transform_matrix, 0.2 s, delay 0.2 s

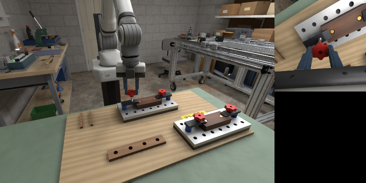R 540 21 128, 0 0 -100, 34 94 0, 34. Base. Camera 1048 -112 404, -84 26 -47, 30 95 -1
matrix: -0.942 0.337 0.000 0.540 0.337 0.942 -0.004 0.021 -0.001 -0.004 -1.000 0.128; gripper: 0.034
base: 0.000 0.000 0.000

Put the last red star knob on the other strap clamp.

matrix: -0.983 0.185 -0.007 0.530 0.185 0.983 0.001 0.025 0.007 0.000 -1.000 0.123; gripper: 0.000
